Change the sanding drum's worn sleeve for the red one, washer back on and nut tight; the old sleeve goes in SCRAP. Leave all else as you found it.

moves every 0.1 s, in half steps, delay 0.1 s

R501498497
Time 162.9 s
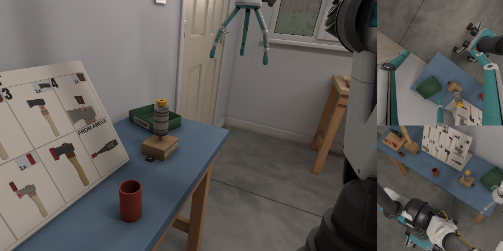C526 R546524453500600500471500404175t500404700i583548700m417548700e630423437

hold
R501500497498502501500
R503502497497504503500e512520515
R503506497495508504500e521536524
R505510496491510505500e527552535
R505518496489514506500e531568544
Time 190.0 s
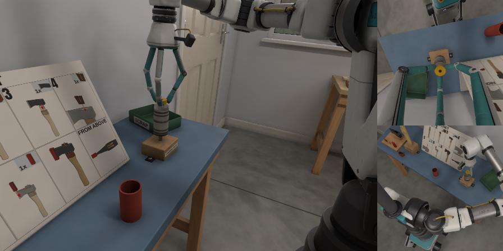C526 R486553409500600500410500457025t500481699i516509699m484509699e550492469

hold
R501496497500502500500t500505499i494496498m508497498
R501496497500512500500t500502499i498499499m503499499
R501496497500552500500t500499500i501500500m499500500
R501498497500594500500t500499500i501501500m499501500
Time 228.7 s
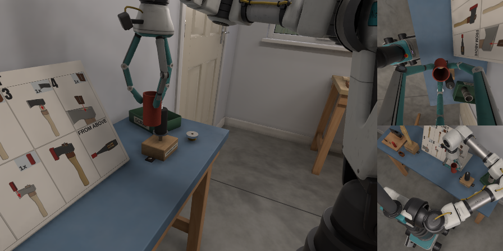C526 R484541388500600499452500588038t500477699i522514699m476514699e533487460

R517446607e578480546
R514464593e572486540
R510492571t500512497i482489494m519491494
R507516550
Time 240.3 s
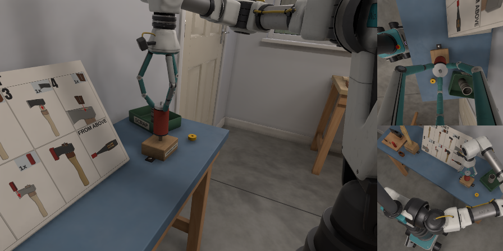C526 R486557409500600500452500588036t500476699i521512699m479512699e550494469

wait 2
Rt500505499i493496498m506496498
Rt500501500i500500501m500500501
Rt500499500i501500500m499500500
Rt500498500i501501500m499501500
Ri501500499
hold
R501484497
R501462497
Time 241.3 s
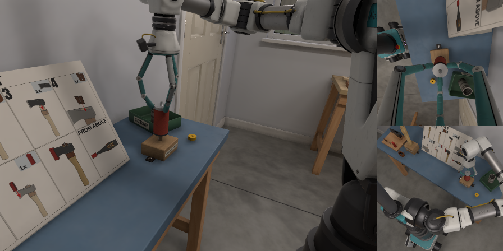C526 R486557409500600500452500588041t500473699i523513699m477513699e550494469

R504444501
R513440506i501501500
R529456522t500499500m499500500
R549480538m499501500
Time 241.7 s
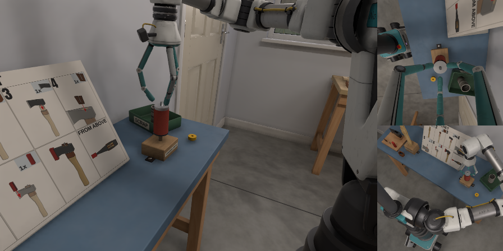C526 R487549410500600500452500588041t500473699i524514699m477513699e551491470

R568512554e599500535
R580544565t500499500m499501500
R584572568
R579590565
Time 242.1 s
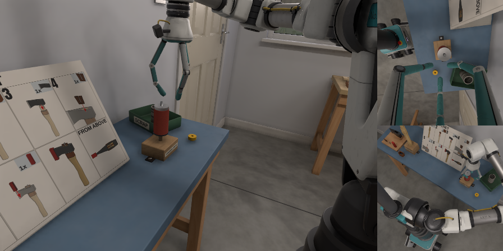C526 R497551418500600500452500588043t500472699i524514699m476514699e568491475

R569604556
R557612548
R544612535
R534604524
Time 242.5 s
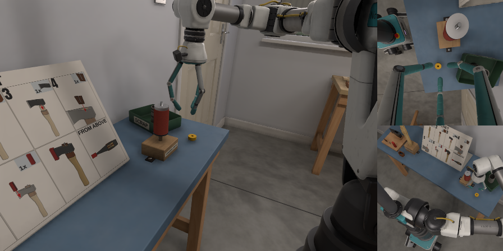C526 R508568428500600500452500588044t500472699i524514699m476514699e583496477

R522588513
R513570506
R507548502
R502526499
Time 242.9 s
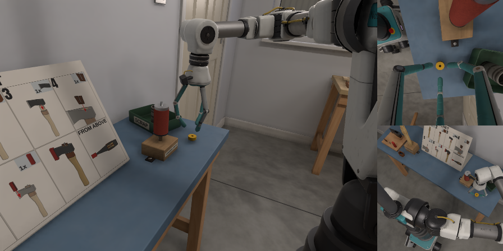C526 R511583431500600500452500588044t500472699i524514699m476514699e586498477

hold
hold
hold
hold
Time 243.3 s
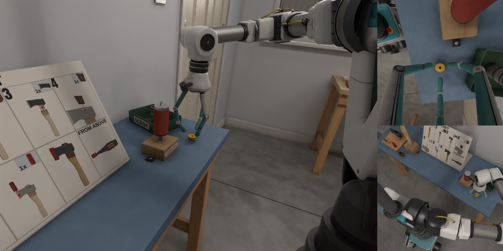C526 R511585431500600500452500588044t500472699i524514699m476514699e586499477

R501512497
R502526499
R502536499
R502534499
R501522497
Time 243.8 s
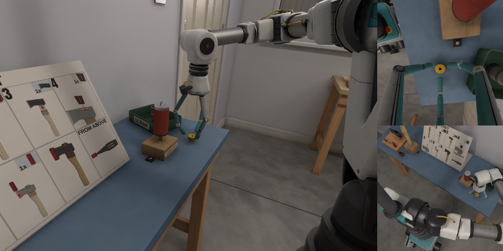C526 R512589431500600500452500588044t500472699i524514699m476514699e585500477

hold
hold
hold
R501498497
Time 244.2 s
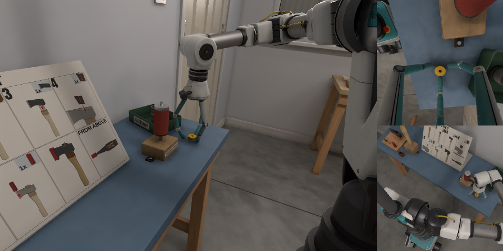C526 R512592431500600500452500588044t500472699i524514699m476514699e585501477

hold
Rt500504500i497498500m503498500
hold
Rt500504500i497498500m503498500
Rt500504500i497498500m503498500
Rt500504500i497498500m503498500
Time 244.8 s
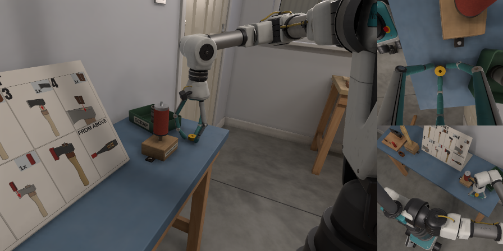C526 R512592431500600500452500588035t500477699i521512699m479512699e585501477

Rt500504500i497498500m503498500
Rt500504500i497498500m503498500
Rt500504500i497498500m503498500
Rt500500501i497498500m503498500
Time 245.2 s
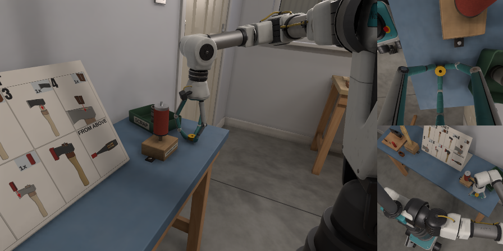C526 R512592431500600500452500588027t500481699i518510699m482510699e585501477

Rt500502499m503498499
Rt500506497i492496497m508495497
Rt500511496i487493495m513493495
hold
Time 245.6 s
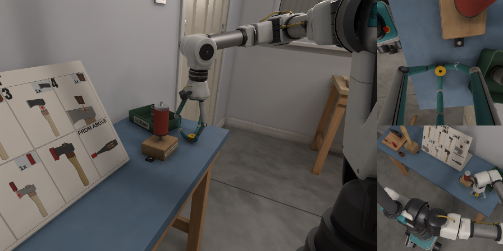C526 R512592431500600500452500588025t500482698i516510699m483510699e585501477

Rm513493496
hold
Ri488492496
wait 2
R501478497500486500500
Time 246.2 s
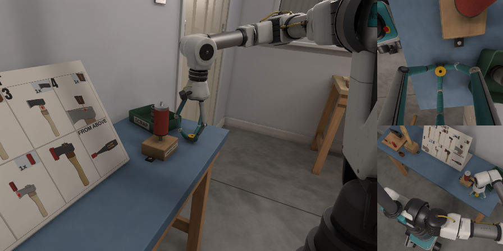C526 R512592431500600500452500588024t500482698i517509699m483510699e585501477

R499454498500470500500
R496418495500458500500e508472504
R495394491500454500500
R486376484500454500500
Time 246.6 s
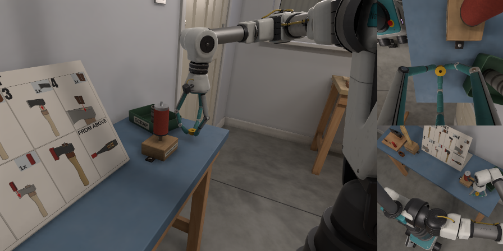C526 R511582431500600500437500577024t500482698i517509699m483510699e586497477

R479370476500454500500
R467372467500454500500
R455376459502454499500
R443388446502454499500
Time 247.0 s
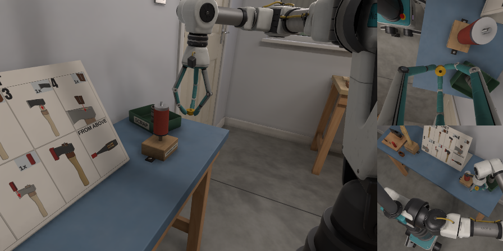C526 R506562427500600500419500559024t500482698i517509699m483510699e579494477

R433402437502454499500
R426424429499454498500e388478476
R424444429500454500500
R430468434500454500500
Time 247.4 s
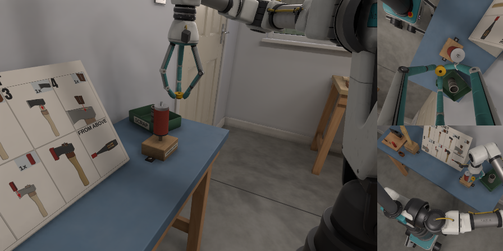C526 R495548416500600500407500536024t500482698i517509699m483510699e561490473

R440488445500454500500
R458506460500456500500
R477516476500458500500
R492514488501470502500
